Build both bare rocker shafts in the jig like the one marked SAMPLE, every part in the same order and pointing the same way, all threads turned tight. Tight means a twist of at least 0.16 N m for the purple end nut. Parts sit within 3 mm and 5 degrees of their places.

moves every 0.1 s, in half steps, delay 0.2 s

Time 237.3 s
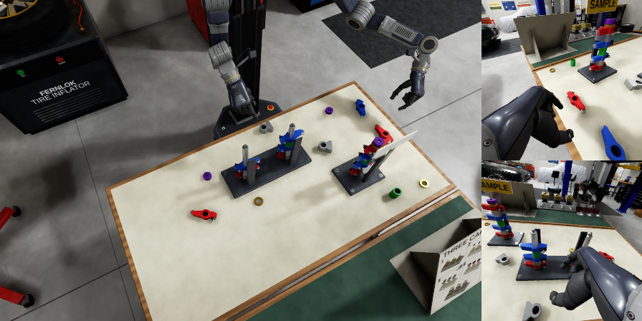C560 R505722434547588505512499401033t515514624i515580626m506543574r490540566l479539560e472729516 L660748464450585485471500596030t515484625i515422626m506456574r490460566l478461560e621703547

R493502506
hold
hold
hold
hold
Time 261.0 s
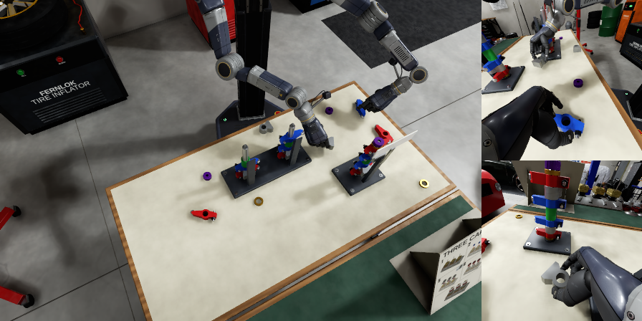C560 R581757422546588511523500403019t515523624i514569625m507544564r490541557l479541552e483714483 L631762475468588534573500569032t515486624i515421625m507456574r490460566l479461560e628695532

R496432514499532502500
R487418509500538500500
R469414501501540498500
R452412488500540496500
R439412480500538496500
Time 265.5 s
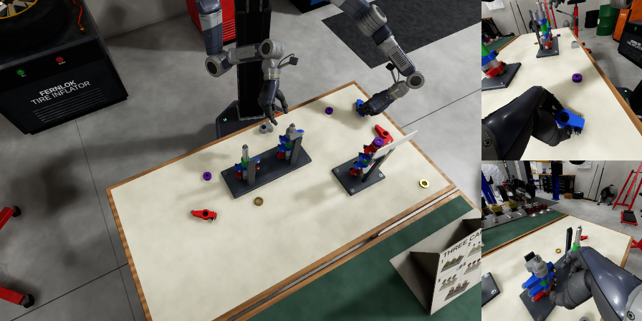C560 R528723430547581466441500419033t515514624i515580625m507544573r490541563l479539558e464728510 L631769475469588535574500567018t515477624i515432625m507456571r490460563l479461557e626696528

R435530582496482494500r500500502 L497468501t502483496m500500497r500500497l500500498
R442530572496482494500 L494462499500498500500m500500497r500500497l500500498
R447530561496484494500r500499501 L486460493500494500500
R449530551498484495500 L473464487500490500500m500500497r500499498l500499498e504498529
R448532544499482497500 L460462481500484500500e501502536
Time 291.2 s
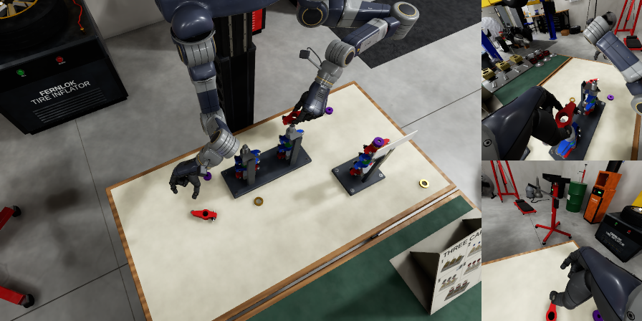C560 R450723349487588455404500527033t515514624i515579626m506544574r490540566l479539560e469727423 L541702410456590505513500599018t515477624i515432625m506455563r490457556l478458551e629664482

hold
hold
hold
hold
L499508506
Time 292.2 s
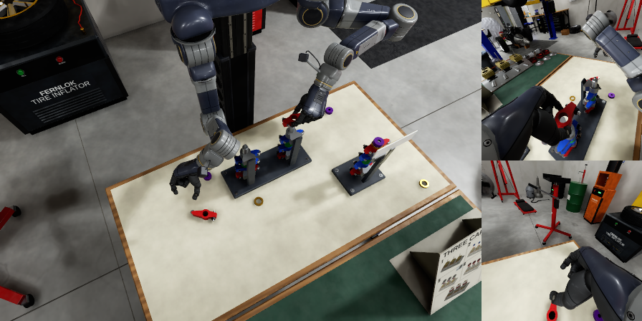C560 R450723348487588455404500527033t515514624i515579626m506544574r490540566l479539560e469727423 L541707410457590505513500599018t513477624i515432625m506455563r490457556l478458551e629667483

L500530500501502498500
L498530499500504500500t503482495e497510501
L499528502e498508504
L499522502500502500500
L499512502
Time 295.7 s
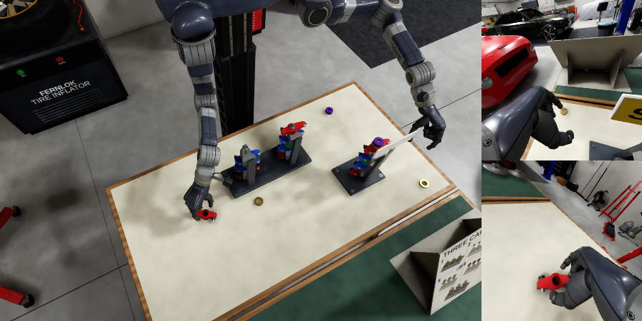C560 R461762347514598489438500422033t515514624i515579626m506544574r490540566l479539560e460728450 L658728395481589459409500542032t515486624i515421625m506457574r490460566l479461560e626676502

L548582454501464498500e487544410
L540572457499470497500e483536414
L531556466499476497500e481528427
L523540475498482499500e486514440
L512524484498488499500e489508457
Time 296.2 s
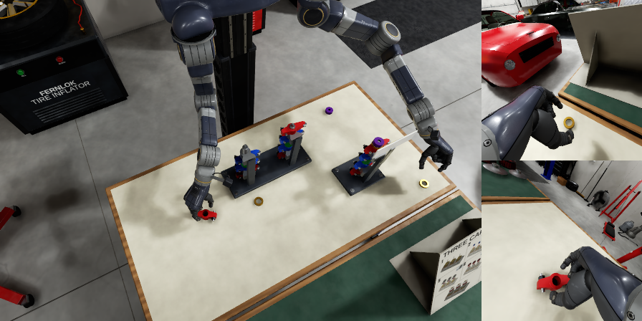C560 R461762347514598489438500422033t515514624i515579626m506544574r490540566l479539560e460728450 L673750383495589455401500512032t515486624i515421625m506457574r490460566l479461560e622686480

L506514492499492497500
L500506496
L498500499
hold
hold
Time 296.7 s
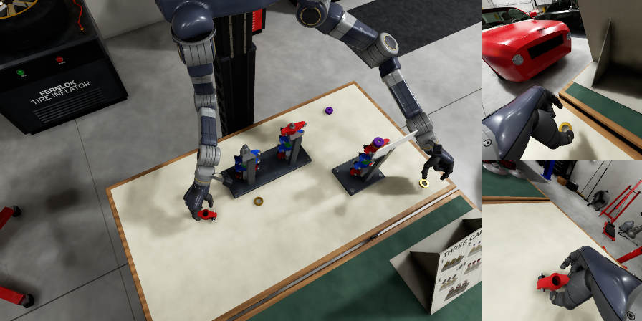C560 R461762347514598489438500422033t515514624i515579626m506544574r490540566l479539560e460728451 L676755379499589454400501504032t515486624i515421625m506457574r490460566l479461560e621688474

hold
hold
L497496501
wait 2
L497498501
hold
Rt500504500i500496500
R498512499t500505500i500495500
R499524497t500505500i500494500
R498528499t500504500i500494500
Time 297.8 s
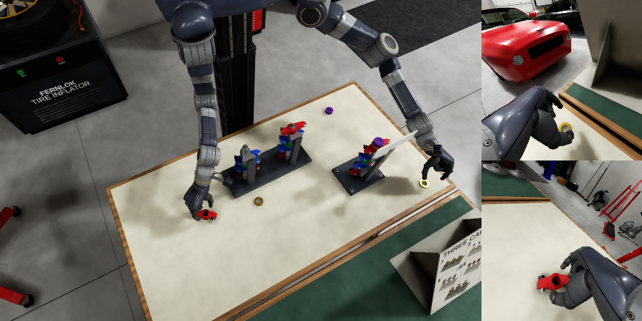C560 R461763347514598489438500422030t515516624i515577626m506544574r490540566l479539560e459728451 L676755379499589454400501504032t515486624i515421625m506457574r490460566l479461560e621688474

R499524502t500504500i500494500
R499512502t500504500i500494500
Rt500504500i500494500
Rt500501500i500497500
Rt500507499i501492498m500500499r500500499l500500499
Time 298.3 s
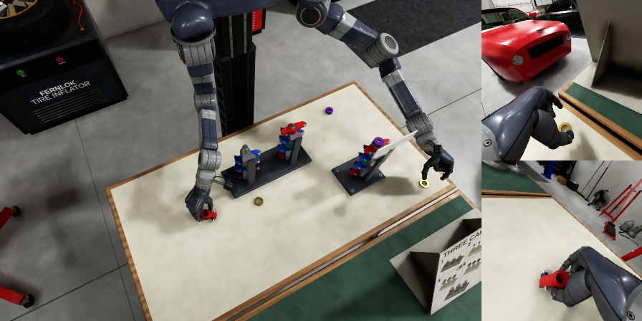C560 R461768346514598489438500422021t515521624i515570626m506544574r490540566l479539560e459728451 L676755379499589454400501504032t515486624i515421625m506457574r490460566l479461560e621688474

Rt501514497i502486496m500500497r500500497l501500497
Rt502518496i503483495
Rm500500497r500500497l501501497
R497498501t501519496i502482495m500500497r500500497l501500497
R497488501m500500497r500500497l500500498
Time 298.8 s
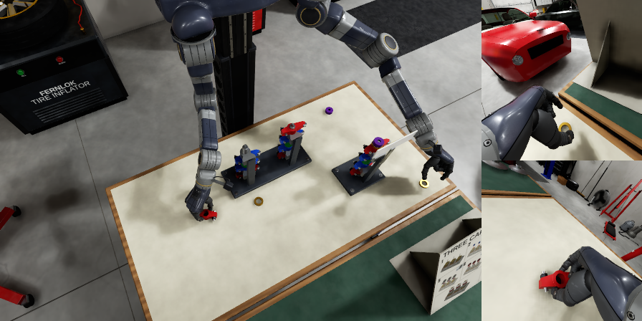C560 R461768347514598489438500422018t515522624i516567626m507544571r490540563l479539557e459728451 L676755379499589454400501504032t515486624i515421625m506457574r490460566l479461560e621688474

R497478501m500500497r500500497l500500498
R500468500500498500500
R502462501500496500500t502518495m500500497r500501497l500501498
R504464502500490500500
R507470503500482500500m500500497l500501498
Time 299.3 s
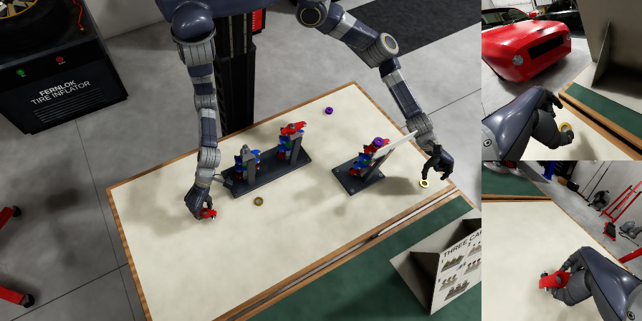C560 R462762347514598489439500421018t515523625i515568626m507544566r491540559l479540553e460728450 L676755379499589454400501504032t515486624i515421625m506457574r490460566l479461560e621688474

R511470505500476500500r499501499
R516466508500470500500
R521460508500462500500m500501499r500501499l500501499
R524456509501456498500
R527450508501450498500
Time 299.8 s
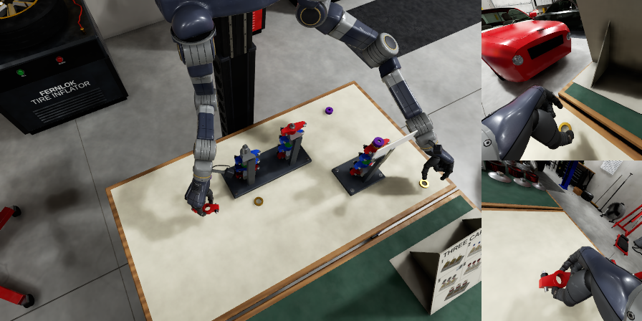C560 R466753348516599493461500408018t515523624i515568626m507544563r490541557l478541551e460728450 L676755379499589454400501504032t515486624i515421625m506457574r490460566l479461560e621688474

R531446508500442500500r499502499
R535444510500438500500
R536442513500436500500
R534442512500434500500
R534446512500432500500
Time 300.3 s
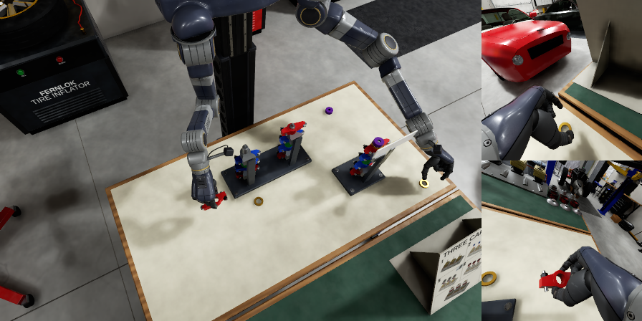C560 R475739351517598503514500401018t515523624i515568626m507545563r490543555l478542551e463729441 L676755379499589454400501504032t515486624i515421625m506457574r490460566l479461560e621688474

R533450514500430500500
R533454515500432500500
R529460514500438500500
R523468511500448500500
R519474511500456500500
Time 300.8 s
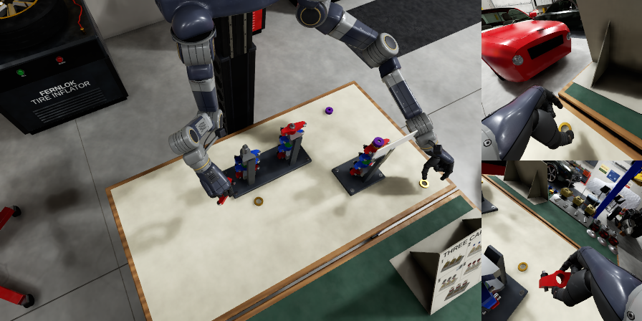C560 R484726355512599511570500428018t515523624i515568626m507545563r490543555l478542551e465727421 L676755379499589454400501504032t515486624i515421625m506457574r490460566l479461560e621688474

R515478510500462500500e484488459
R514480509500464500500e455490465
R515482511500458500500e432486466
R516482514500454500500e427478463
R515482516500452500500e434474462
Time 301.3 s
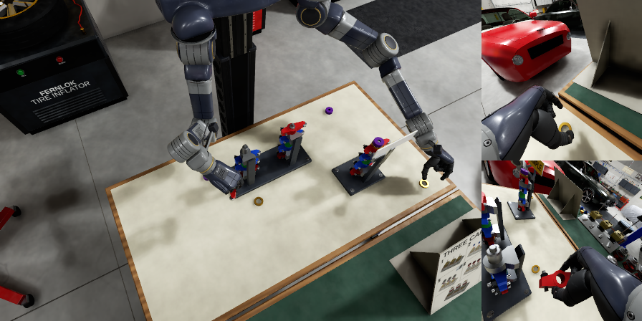C560 R489720357506599515592500461018t515523624i515568626m507545563r490543555l478542551e457723411 L676755379499589454400501504032t515486624i515421625m506457574r490460566l479461560e621688474

R516482517499450497500e444470460
R518480522499444497500e446462455
R518478528500438500500e446454450
R512478535500432500500e449446449
R509480542501430498500e453442449
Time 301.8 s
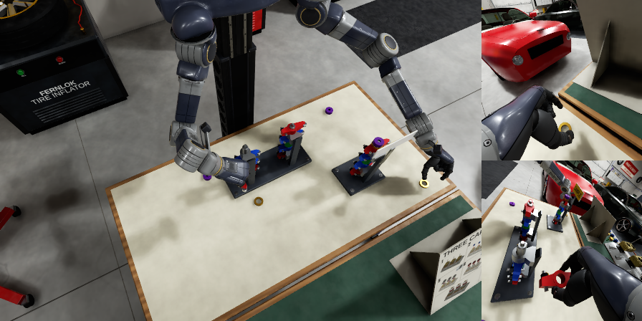C560 R494715363498599515599501512018t515523624i515568626m507545563r490543555l478542551e441714399 L676755379499589454400501504032t515486624i515421625m506457574r490460566l479461560e621688474

R509480546501430498500e461440451
R510480549501430498500e473436450
R513478553501430498500e485432448
R512476554501430498500e496430447
R512478554500430500500e507430448
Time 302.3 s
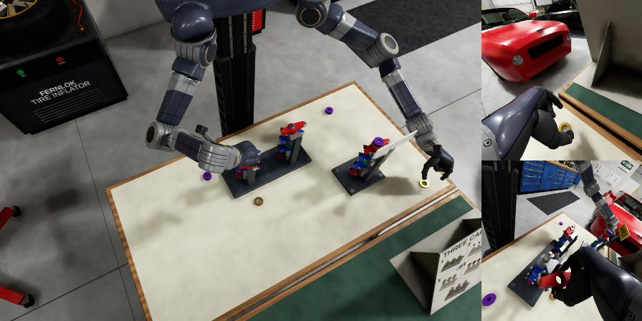C560 R496710375489599511571500571018t515523624i515568626m507545563r490543555l478542551e431697386 L676755379499589454400501504032t515486624i515421625m506457574r490460566l479461560e621688474

R513480553500432500500e517432450
R510486545501442498500e520438458
R507492537501454498500e515444467
R503502526501468498500e512460479
R501508516501482498500e508476488
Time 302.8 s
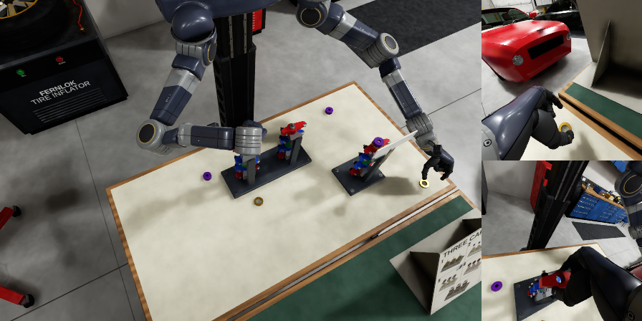C560 R499706387485599503520500598018t515523624i515568626m507545563r490543555l478542551e434679374 L676755379499589454400501504032t515486624i515421625m506457574r490460566l479461560e621688474

hold
R499500502500498500500
hold
hold
R498508504500504500500e495498502
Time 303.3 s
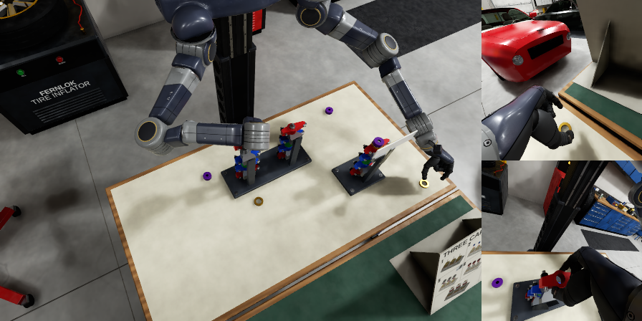C560 R499707388486599502512500599018t515523624i515568626m507545563r490543555l478542551e435676372 L676755379499589454400501504032t515486624i515421625m506457574r490460566l479461560e621688474

R498520504499508502500e490494502
R496526503e489486499 L497498501
R497528501e490480498
R499528502e493478497
R499530502e495478496
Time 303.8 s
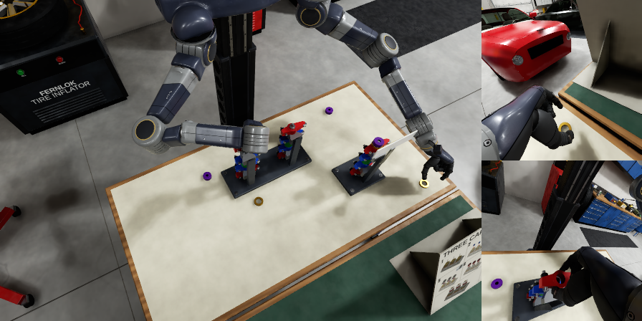C560 R499713389485599502515500599018t515523624i515568626m507545563r490543555l478542551e433673372 L676755379499589454400501504032t515486624i515421625m506457574r490460566l479461560e621688474

R497528501e497482496
R497522501e501492498
R497512501e503498499
Re500500500
Rt500517496i503481494
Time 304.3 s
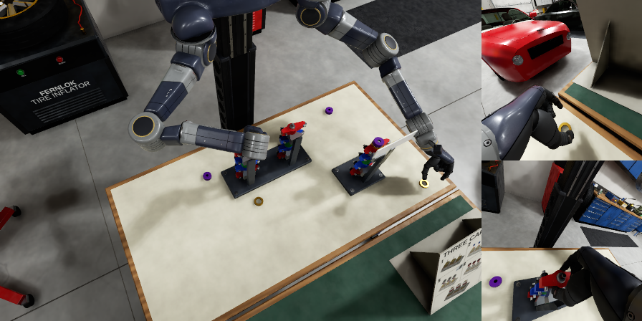C560 R499719389484599502515500599018t515523624i515568626m507545563r490543555l478542551e432670372 L676755379499589454400501504032t515486624i515421625m506457574r490460566l479461560e621688474

hold
hold
Lt500503501i500496501
Lt500510501i500487501
Lt500519500i501481500
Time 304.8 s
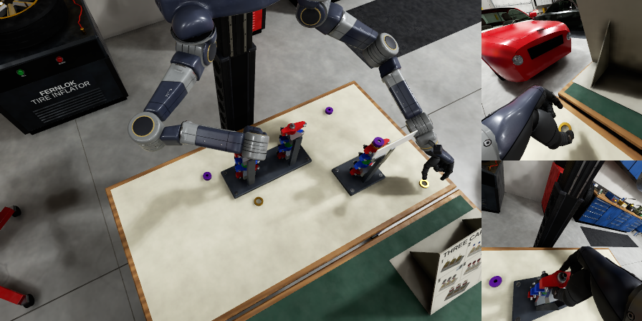C560 R499720389485599502515500599018t514523624i515568626m507545563r490543555l478542551e432670372 L676755379499589454400501504034t515487624i514420626m506457574r490460566l479461560e621688474

Lt500521498i501481497
Lt500516498i500487497
Li500493498
hold
hold
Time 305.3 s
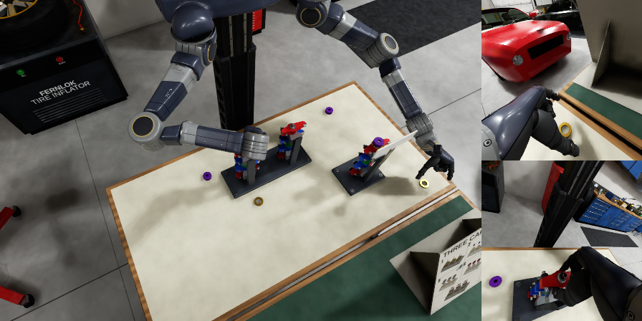C560 R499720389485599502515500599018t514523624i515568626m507545563r490543555l478542551e432670372 L676755379499589454400501504070t515511623i515395624m506457574r490460566l479461560e621688474

Rt502513497i503486496 L497500501501500503500t500491501i500504501
R499496502t501504499i501495499 L497502501t500484501i500512502
R499488502t500499500i500501500 L499504502t500485498i500512501
R497478501t500498500i499502500 L498508504t500488493i500513495
R499464497500502500500t500497500i500503500 L496512503t501488485i500512489
R503458495500506500500t500496500i500503500 L496516503t501490485i501513483
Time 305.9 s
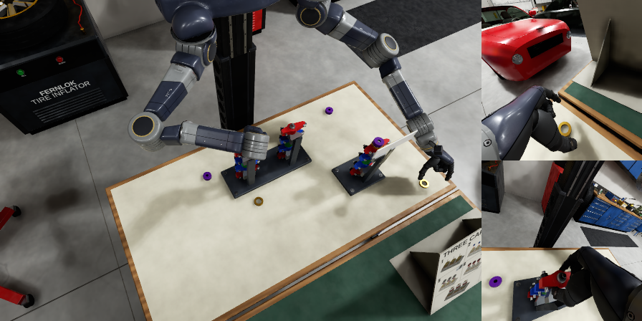C560 R499718389485599502515500599021t514522624i515570626m507545563r490543555l478542551e432669372 L676756379498589455400500504049t515496623i515407625m506457574r490460566l479461560e620688473

R510466478500518500500t500492500i500509500m500499505r500498504l500499504e503478495 L498518504t500496492i501509488
R519480460500532500500t500495500m500499506l500499503e502484496 L498520504t500497496i501503494
R524502445500548500500t501497500m500500506r500498507l501498505e496502503 L496518503t500496498i499497505
R525526437502558501500m500500506r500500504l500500503e490512506 L496514503t500493498i499501503m500500498r500500498l500500498
R522550440500562500500m499500505r500500502l500501503 L496512503t499500500i500502497m500500501r500501500l500500499
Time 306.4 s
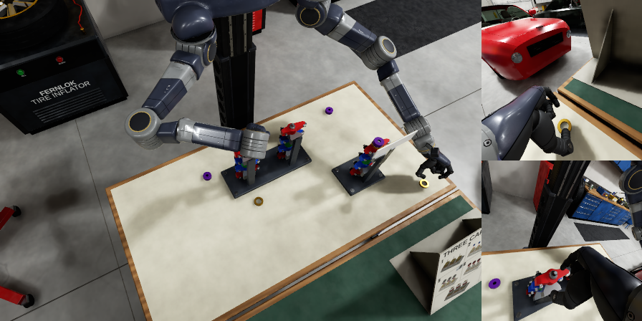C560 R503710382485599505533500594032t514515624i515579626m507544568r490541559l478541554e431666371 L676761380498589455400500504029t516484607i516423608m506457574r490460566l479461560e619690472

R519570447500562500500r500500502l500500502 L498514504t500499500i501507494m500500499r500500499l500500499
R516588457500560500500 L499512502t501496499i502508495m500500497r500500497l501500498
R513602464500558500500r500500502e485554526 L497514501t501502500i500498500m500500501r500500501l500500501
R512608470498554499500r500500502l501500501e487550527 L497512501r500500502
R510606474498548499500e493552528 L496510503
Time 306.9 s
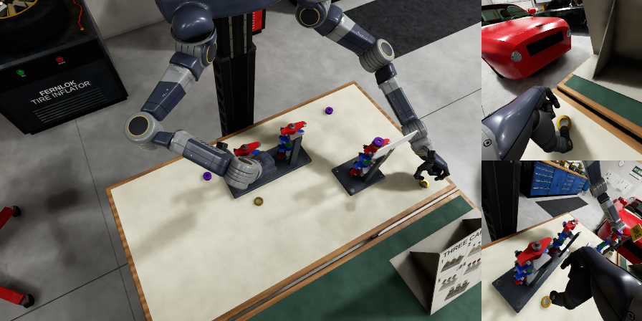C560 R509728368490598514579500561033t515514624i515580626m506544574r490541564l478540558e427677377 L676766380498589455400500504021t516478606i517429606m506457571r490460563l479461558e617692470

R508592479498540499500l501500501e500548524 L498506504
R508572484498534499500l500499501 L499502502
R505548489498524499500
R502528496499512502500m500500501
R500512500
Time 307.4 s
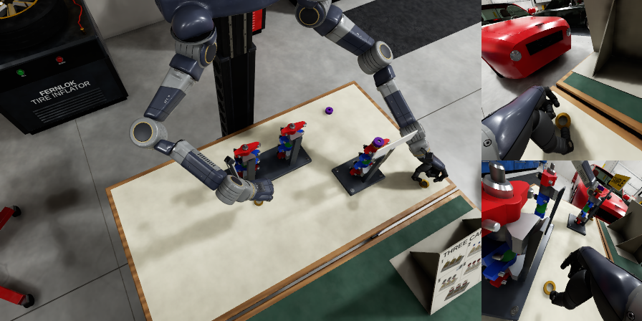C560 R512753361496598517597500526033t515514624i515580626m506544574r490541566l478539559e426688383 L676768380498589455400500504028t517483607i516423607m506457574r490460566l478461560e617693469

R500502500498502499500l501500500
hold
hold
hold
hold
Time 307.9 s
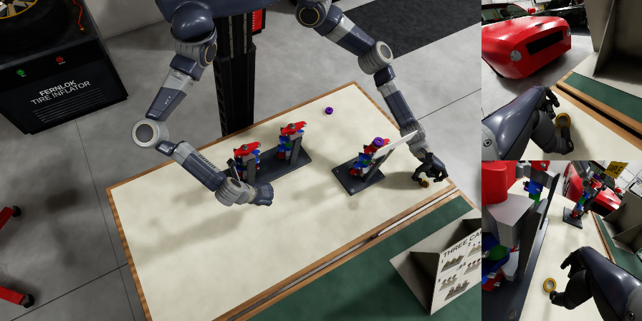C560 R512755360496599517598500522033t515514624i515580626m506544574r490541566l479539560e426689383 L676768380498589455400500504028t517483607i516423607m506457574r490460566l478461560e617693469

hold
R500498504
hold
R499500502
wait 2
L499512502
L500524500
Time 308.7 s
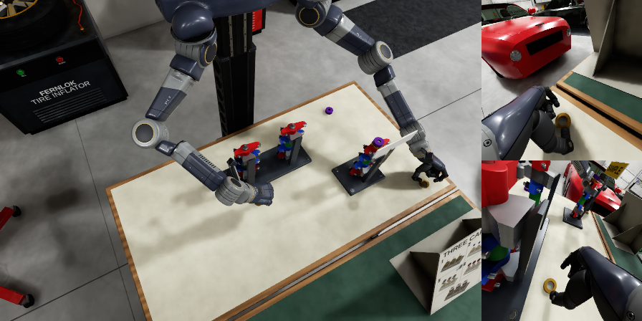C560 R512756361496599517598500522033t515514624i515580626m506544574r490541566l479539560e426689383 L676768380498589455400500504028t517483607i516423607m506457574r490460566l478461560e617693469

L498524499
L497518501
L496512503
L496508503
hold
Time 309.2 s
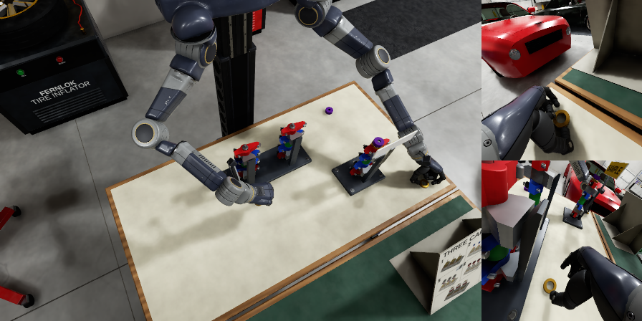C560 R512756361496599517598500522033t515514624i515580626m506544574r490541566l479539560e426689383 L676773379498589455400500504028t517483607i516423607m506457574r490460566l478461560e614695465

Lt499500500
hold
L499502502
hold
hold
Lt500496500i500504501
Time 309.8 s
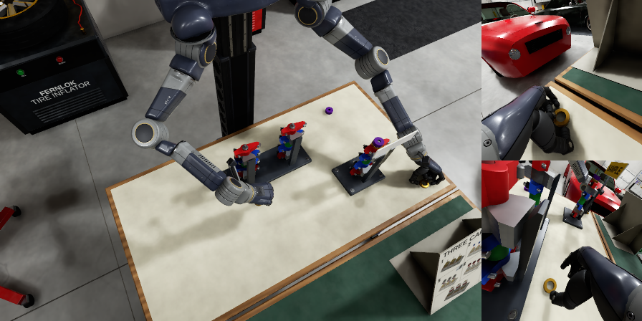C560 R512756361496599517598500522033t515514624i515580626m506544574r490541566l479539560e426689383 L676774379498589455400500504028t517483606i516423607m506457574r490460566l478461560e614695465

Lt500495500
Li500505500
Lt500497500i500505500
Li501505500
Lt500498500i501505500
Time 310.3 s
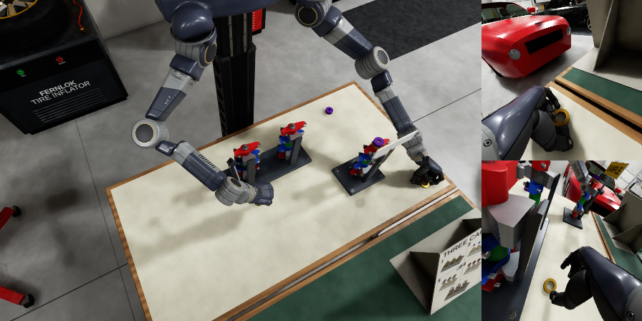C560 R512756361496599517598500522033t515514624i515580626m506544574r490541566l479539560e426689383 L676774379498589455400500504022t517479606i517428607m506457574r490460566l478461560e614695465

Lt499502500i500501500
Lt499499499i500502499m500500498r500500498l501500498
Lt499497499i500503498m500500497r500500497
L496500503i500503499m500500497r500500497l501499497
L498492504t500496500i501504499m500500497r500500497
L498482504i501505499m500500497r500500497l501500497
L499468502t500498499i501504499m500500497r500500497l500500498
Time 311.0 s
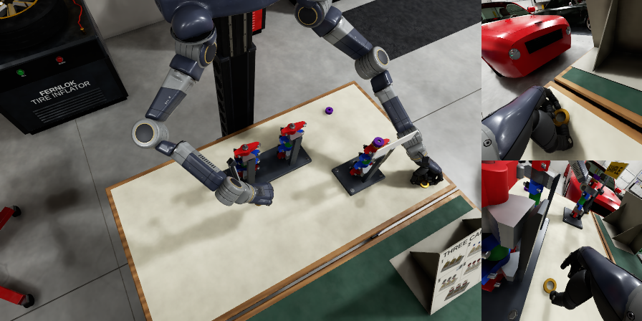C560 R512756361496599517598500522033t515514624i515580626m506544574r490541566l479539560e426689383 L676774379498589455400500504019t517477606i517431607m506457571r490460563l479461557e614695465

L496462503t500499499i500503499m500500497l500500498e516486518
L491468509500502500500m500499498r500499499l500499499e517488526
L483476516500506500500r500498500e514494535
L475476526498510499500e512498550
L466472535498514499500
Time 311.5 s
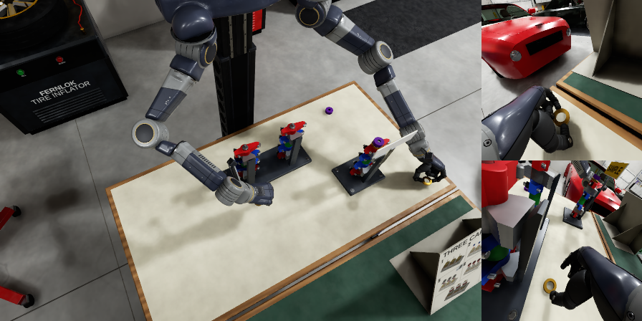C560 R512756361496599517598500522033t515514624i515580626m506544574r490541566l479539560e426689383 L675767381498589455400500505019t517477606i517431608m506456567r490460560l479460554e618692473

L451468548500522500500
L438462557500526500500
L427458565499530502500i501504499e504480604
L420456571499534502500t500498499r500500499e505464602
L416454571499536502500t500497499i501505499m500500499r499500498l500499499e503452597
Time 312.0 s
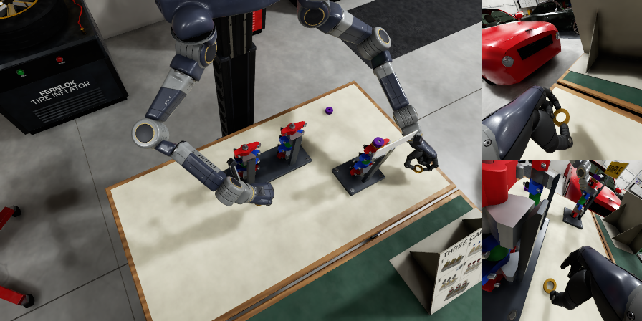C560 R512756361496599517598500522033t515514624i515580626m506544574r490541566l479539560e426689383 L662758392490589455403501523019t517477606i517431608m506456567r490458560l479460554e619691497

L412454564499536502500m500500498r499499497l500499498e502442585
L407452560502536501500m500500497e501432573
L405450557502536501500r500499498e502422561
L402450549501536503500m500499498l500500499e504416548
L397450540499536502500e503416535
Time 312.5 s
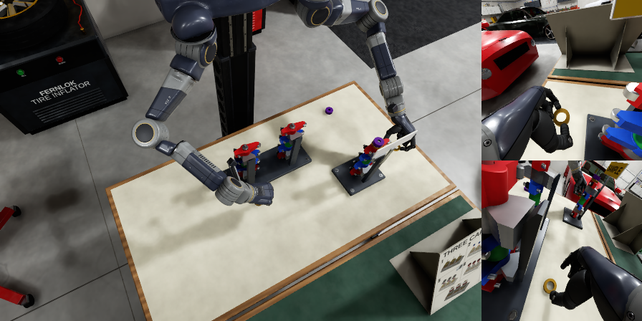C560 R512755361496599517598500522033t515514624i515580626m506544574r490541566l479539560e426689383 L638746410476589461415501553019t517477607i517431608m506456564r490457557l478459552e618676521

L395448530500536500500e505418522
L392446522502536501500
L389446514502536501500
L388446507500534500500
L385450499500534500500
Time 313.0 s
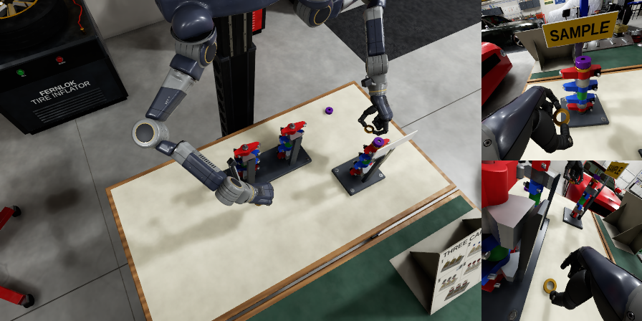C560 R512756361496599517598500522033t515514624i515580626m506544574r490541566l479539560e426689383 L609732419465589471436500577019t517477607i517431608m506455563r490457556l478459551e619657527

L385454494500534500500e521466459
L385458490502536501500e528476445
L383462485502536501500e533494431
L382466482500534500500e534506414
L383472480499534502500e531512397
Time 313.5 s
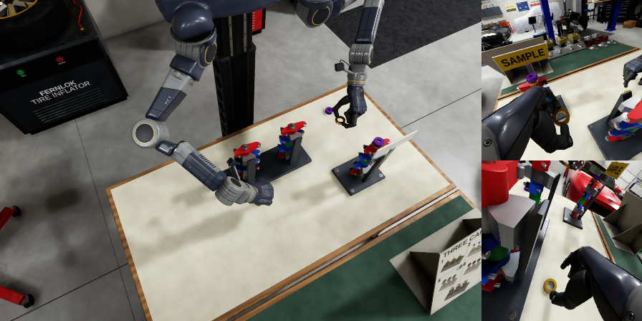C560 R512755361496599517598500522033t515514624i515580626m506544574r490541566l479539560e426689383 L578719418458589484465500594019t517477607i517431608m506455563r490457556l478459551e624651516

L389476478499534502500e525518386
L395482479500532500500e517520380
L413488483500526500500t499500499i500503498m500501501r500500501l501500501e506518394
L433496488499520502500m500501503r500501502l501501502e498516420
L457504493499512502500i500503499m500501504r500501503e494518446
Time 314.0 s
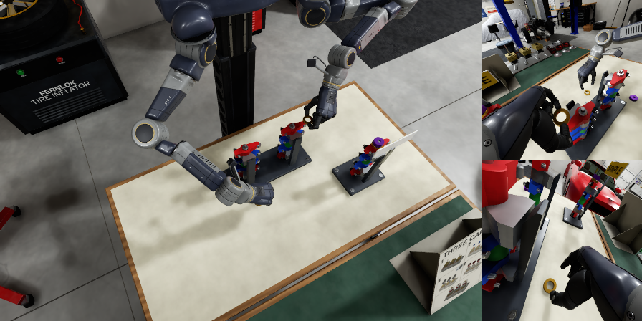C560 R512756361496599517598500522033t515514624i515580626m506544574r490541566l479539560e426689383 L548713412455589498495499600019t517477607i517431608m506455563r490457556l478459551e630655487

L477510498500506500500l500501502e498514471
L491506500
hold
hold
hold
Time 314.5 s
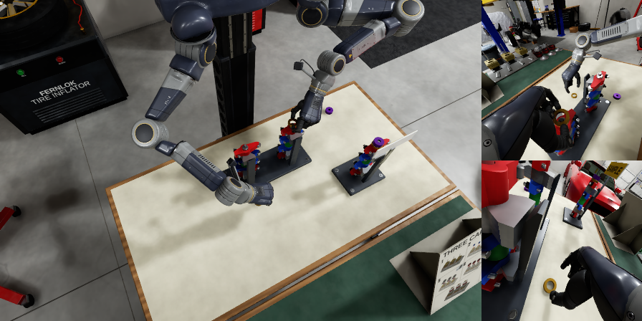C560 R512755361496599517598500522033t515514624i515580626m506544574r490541566l479539560e426689383 L540714410455589502503499600019t517478606i517431608m506456567r490458559l478460554e630658479

hold
hold
L501500503
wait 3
L500510504497500501500
L500520504
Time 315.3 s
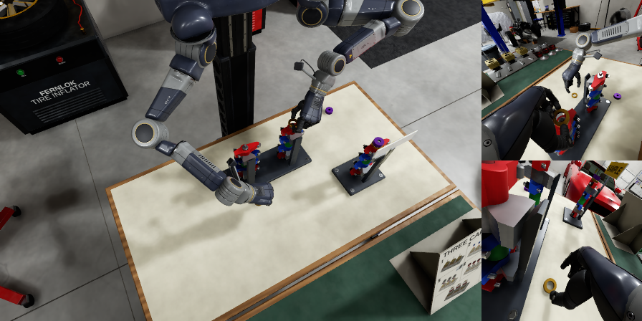C560 R512756361496599517598500522033t515514624i515580626m506544574r490541566l479539560e426689383 L540714410455589502503499600019t517478606i517431608m506456567r490458560l478460554e630658479

L500524504
L500522504
L498514504
L499504502
hold
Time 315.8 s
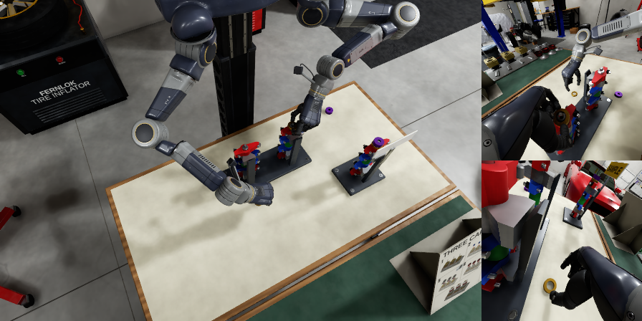C560 R512756361496599517598500522033t515514624i515580626m506544574r490541566l479539560e426689383 L540720411454589501503500600019t517478606i517431608m506456567r490458560l478460554e629664481

hold
Lt500499500i500502499m500500501r500500501
L499498502i500501500r500500501
L499490502t500501500i500499500m500500499r500500499
L498480504t500503500i500498500m500500499r500500499
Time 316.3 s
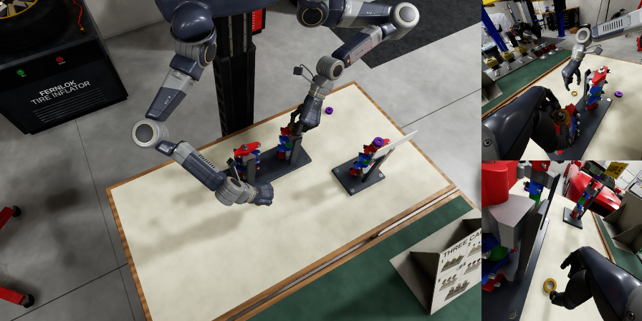C560 R512756361496599517598500522033t515514624i515580626m506544574r490541566l479539560e426689383 L541720411454589501503500600019t517478607i517431608m506456568r490458560l478460554e629664481

L498470504t499504500i500496499
L498464504501502498500t499504500i499493500m500500503r500500502l500500502e503452488
L499466506500506496500m500500505r500500503
L499470511500510496500m500500505r500499503
L500472513500514496500m500500504r500500502l500500502
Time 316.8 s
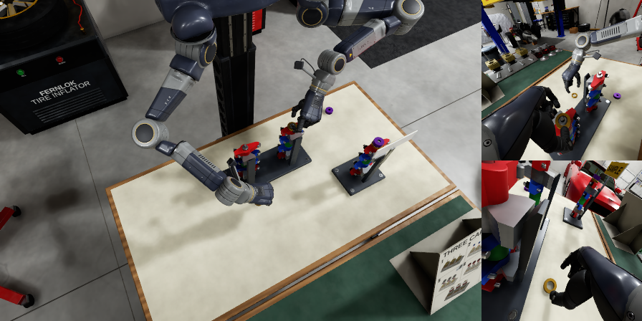C560 R512756361496599517598500522033t515514624i515580626m506544574r490541566l479539560e426689383 L541712411456590502505500600027t516482607i516424608m506456570r490458561l478460556e630655479

L501472516499516493500r500500502
L502474519499516493500m500500502
L501476521499518493500r500500502l501500501e498466514
L503478521497520492500r500501501l501500501e502490523
L506482525497522492500r500501501e502494528
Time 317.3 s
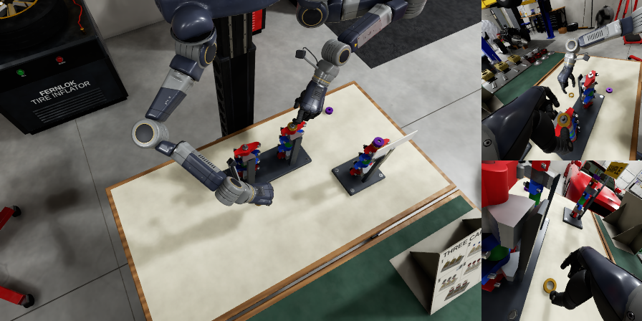C560 R512755361496599517598500522033t515514624i515580626m506544574r490541566l479539560e426689383 L541705416463592508520500598028t516483607i516423608m506456574r490458564l478460558e629641482

L510488529498526490500r500501501l500500501
L516492532496530489500l500501501
L520496538495534491500
L521500543495536491500
L526502548494540490500
